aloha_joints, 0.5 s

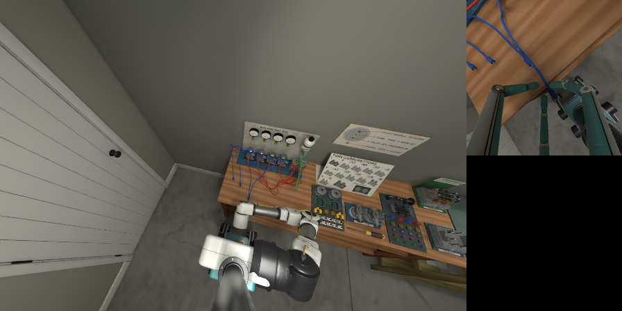R joints 41 26 -91 126 -164 101 77, 293 -3 16, 42 -3 -91, -87 -28 -39, 27, tips 0 -20 199, 17 10 200, -17 10 199. Torso joints 534. Base. Camera 39 11 1183, 49 13 -86, 25 -97 0
[0.707, 0.456, -1.590, 2.197, -2.870, 1.764, 1.345, 0.15, 0.000, -0.020, 0.199, 0.017, 0.010, 0.200, -0.017, 0.010, 0.199, 0.534, 0.000, 0.000, 0.000]

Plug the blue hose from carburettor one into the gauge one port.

[0.829, 0.422, -1.741, 2.158, -2.832, 1.715, 1.489, 0.07, 0.000, -0.012, 0.199, 0.009, 0.005, 0.200, -0.011, 0.006, 0.199, 0.535, 0.000, 0.000, 0.000]
